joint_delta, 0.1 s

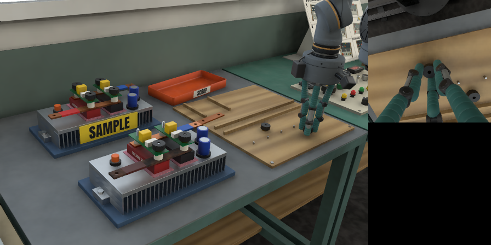R joints 67 58 41 135 -2 6 -66, -31 -360 31, 0 1 -100, 87 50 1, 22. Torso joints 804. Camera 829 139 494, -58 -68 -45, -78 63 6

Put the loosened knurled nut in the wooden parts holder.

R493509509497503492500491 T499
